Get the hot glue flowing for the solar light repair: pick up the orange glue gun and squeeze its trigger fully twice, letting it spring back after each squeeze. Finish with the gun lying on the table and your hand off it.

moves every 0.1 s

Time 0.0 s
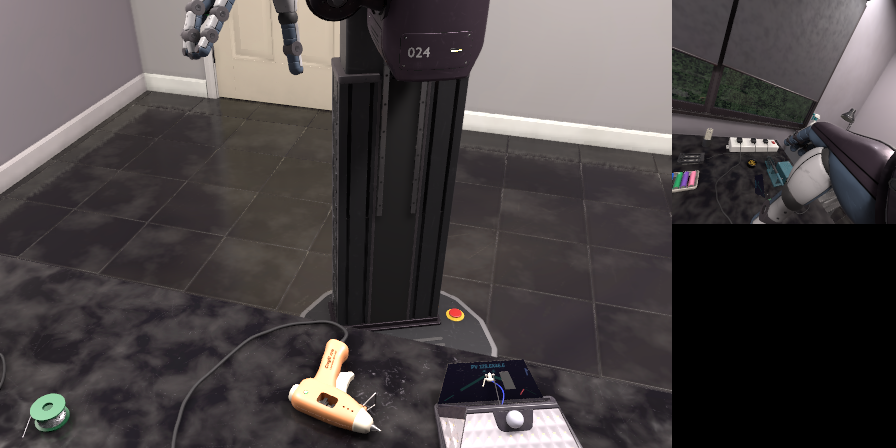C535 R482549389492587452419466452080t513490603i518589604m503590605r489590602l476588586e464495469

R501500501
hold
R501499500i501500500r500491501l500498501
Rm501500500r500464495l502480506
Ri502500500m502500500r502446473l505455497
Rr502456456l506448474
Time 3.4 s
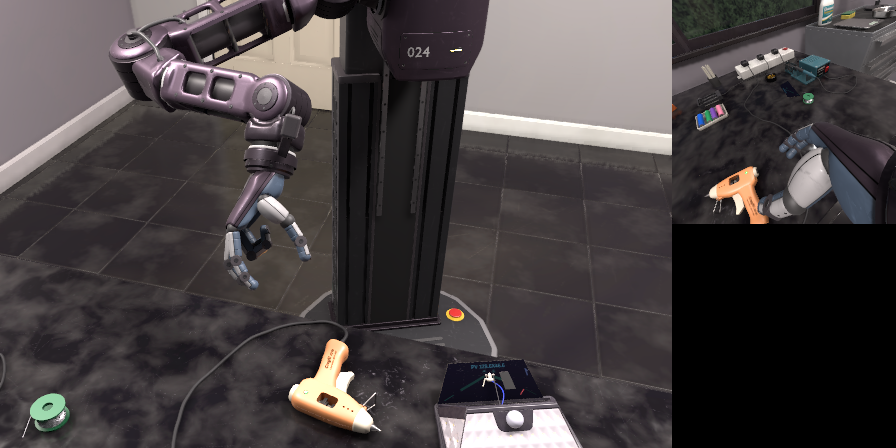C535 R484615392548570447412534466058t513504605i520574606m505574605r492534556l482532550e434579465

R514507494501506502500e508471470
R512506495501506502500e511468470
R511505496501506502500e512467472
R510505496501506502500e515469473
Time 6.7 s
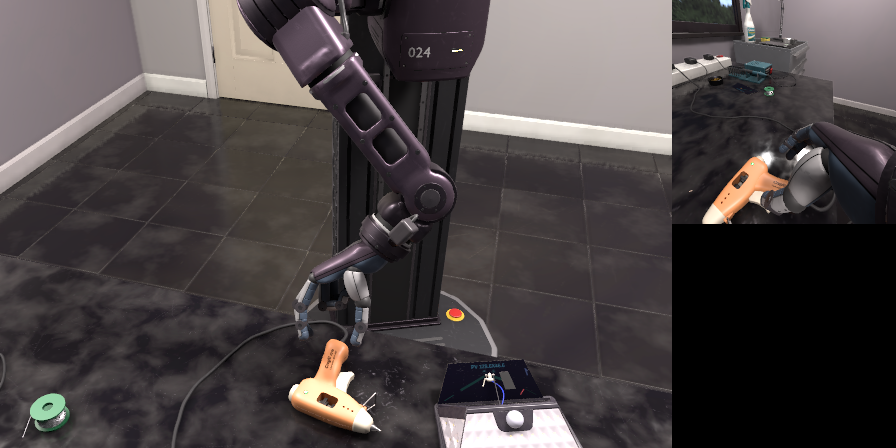C535 R501632380493585448405509529047t513512605i520572606m505570605r492534554l482533549e488545422

R504520491511499506500r500500501
R502521494508499505500
R502522496506499503500
R501519498
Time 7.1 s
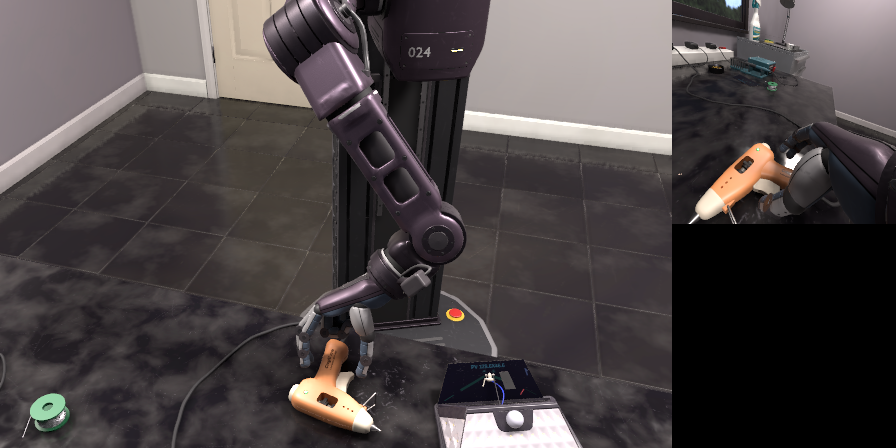C535 R502642377488590458404500528056t513505605i520574606m505574605r492534556l482533550e495555420

R501515500501500501500
R501510501
R501506501
hold
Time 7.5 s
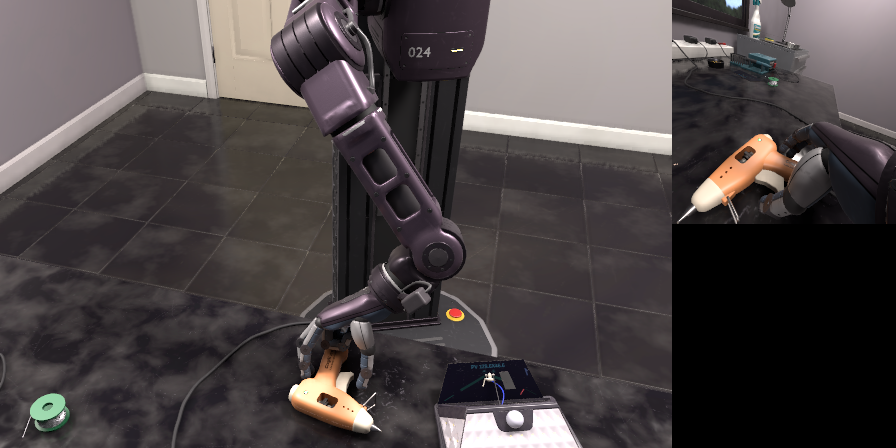C535 R502646377487590458404500528056t513505605i520574606m505574605r492534556l482533550e497559420

hold
hold
R501502501t500504500i500496500m500495500
R501504501
Rt500504500m500495500
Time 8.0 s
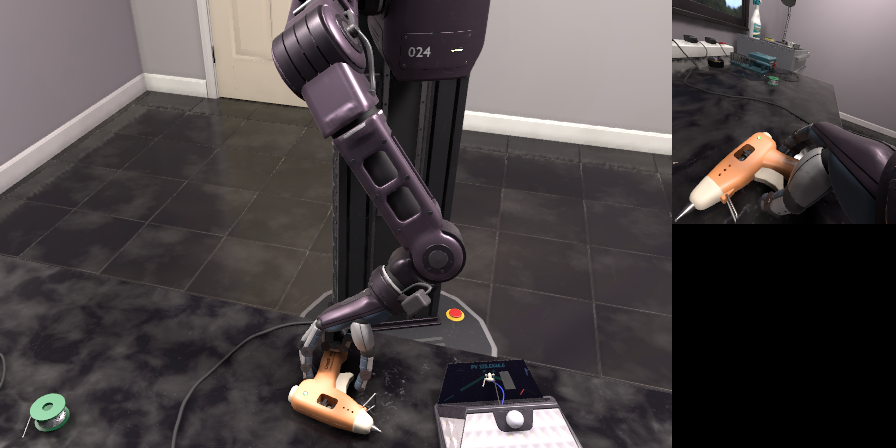C535 R502646377487590458404500528049t513508605i520571606m505570605r492534556l482533550e497560420

Rt500504500i500496500m500495500
Rt500504500i500496500m500495500
Rt500504500i500496500m500495500
Rt500504500i500495500m500499500
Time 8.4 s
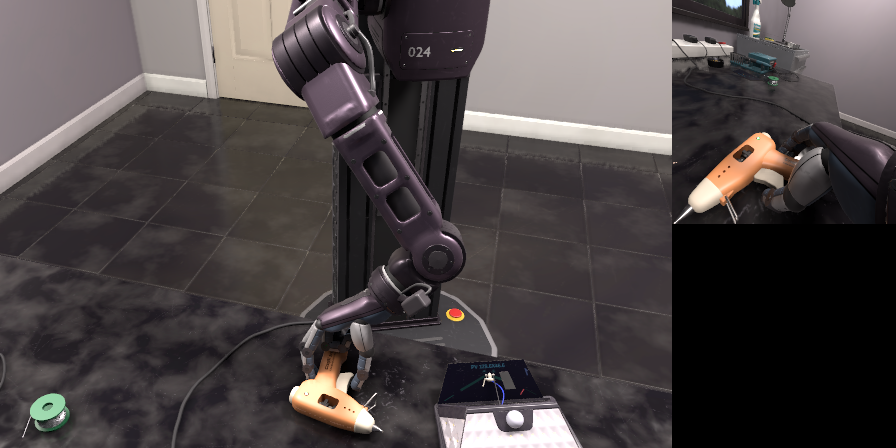C535 R502646377487590458404500528042t513512605i520567606m505566605r492534556l482533550e497560420

Rt500504500i500495500
Rt500501500i500499500m500499500
Rt500505499i500498499m500496499r500500499l500500499
Rt500506499i500497499r500500497l500500498
Ri500496499m500495499l501500498
Rl501500498
Rm500497500r500500498l501500498
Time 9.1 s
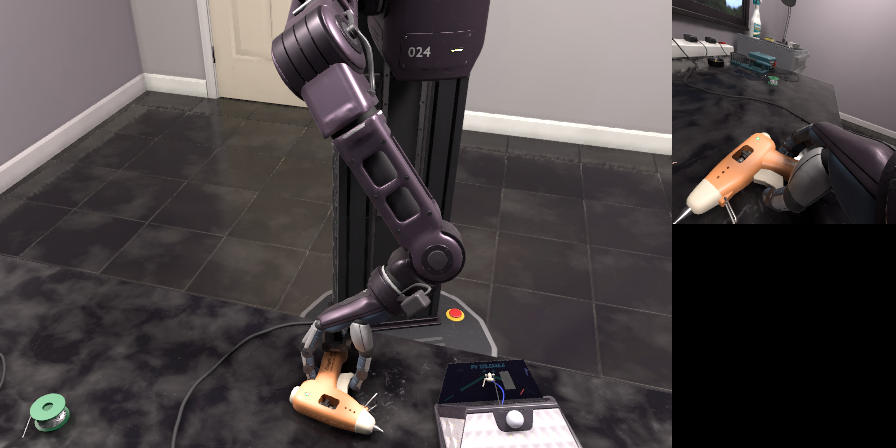C535 R502646377487590458404500528040t513513604i520565605m506564605r492534553l482533548e497560420

Rt500507499r500500498
Rr500500498l500500498
hold
R501499501
R501497501499500500500
R500491501497500499500r500501499l500501499
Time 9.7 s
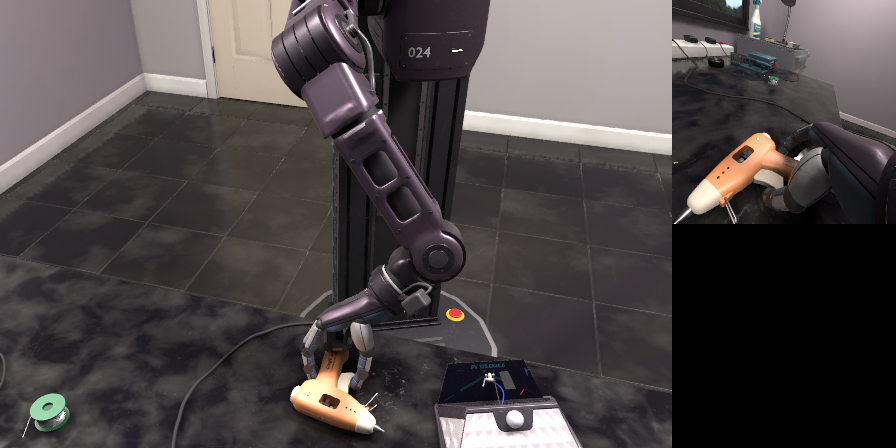C535 R502646377488590458404500528039t513513604i520565605m506565606r492534551l482533546e497560420

R500483502493500499500
R500476502489501498500
R500472503487501497500
R501472503486501497500
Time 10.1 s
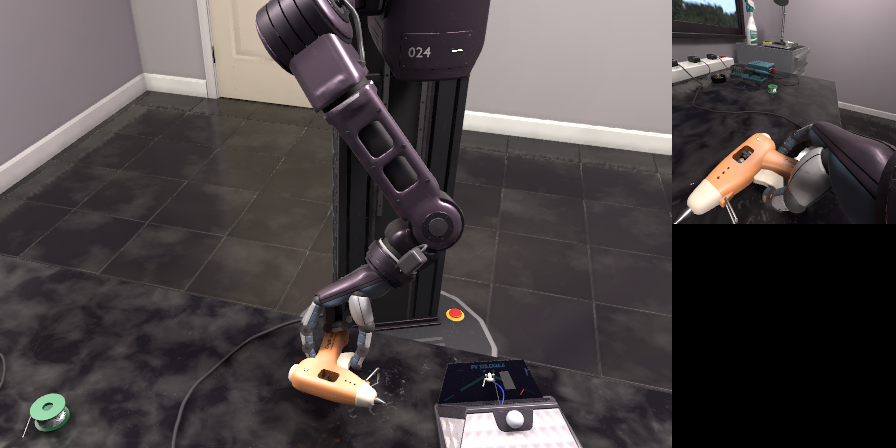C535 R502636377490582444404508528039t513513604i520565605m506565606r492535550l482534545e493552420

R501475503486501497500
R500481502488501498500
R500487501491501499500
R501493501495501499500
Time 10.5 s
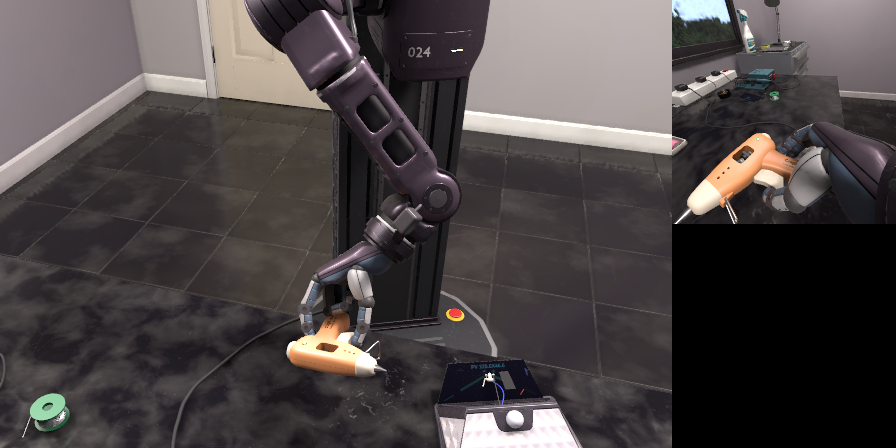C535 R502629377492573432405515528039t513513604i520565605m506565606r492535550l482534545e491546421

hold
R501498501499500500500e503498500
R500499501
hold
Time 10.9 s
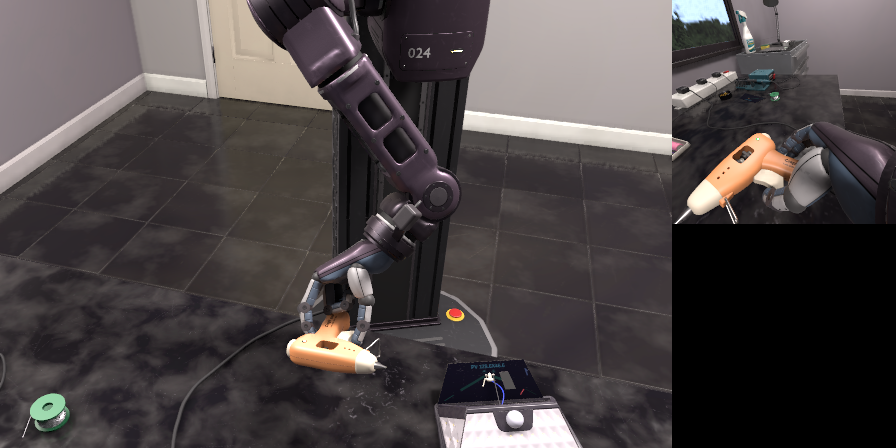C535 R502628377492572431405516528039t513513604i520565605m506565606r492535550l482534545e491545422

Rt502510499i499496500m500495499
Rt502521496i499490499m499490497
Rt504532490i498484497m499484494r500501499
Rt504535488i499482496m499483494r500501498l500501499
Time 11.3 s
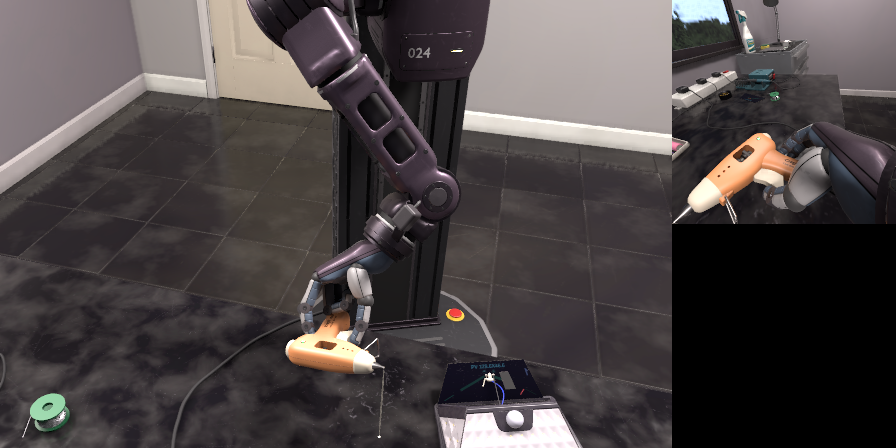C535 R502628377492572431405516528036t513515604i519565605m505564605r492535550l482534545e491545422

Rt504535487i499481495m500481493l500501498
Rt503534488i499480495r500501498
hold
hold
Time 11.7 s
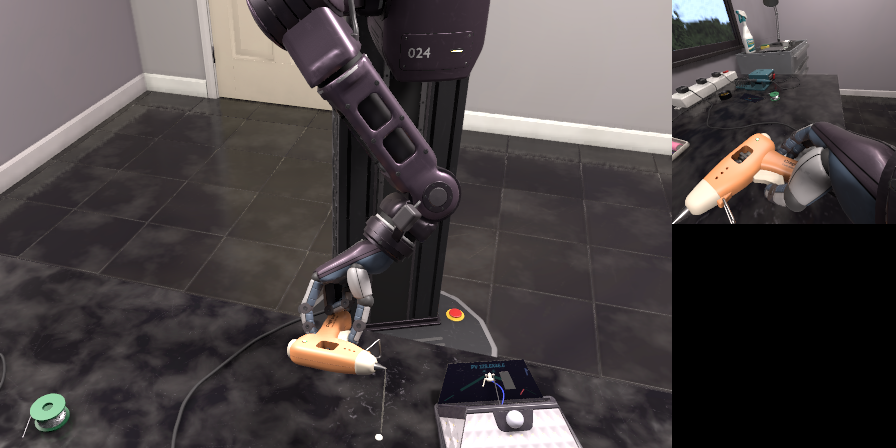C535 R502628377492572431405516528032t513518604i520562605m506561605r492536547l482535543e491545422

hold
hold
hold
hold
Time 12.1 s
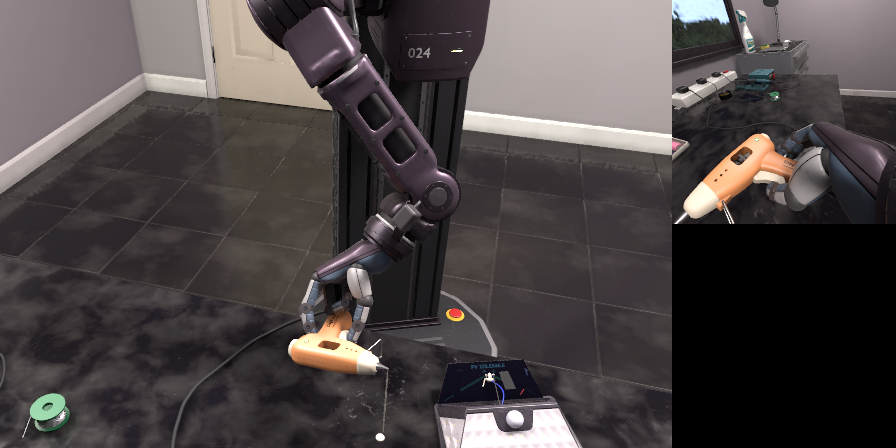C535 R502628377492572431405516528029t512519604i520561605m506561605r492536547l482535543e491545422

hold
hold
Rt503516496i499492499m499492498
Rt500499500i500499500m500499500
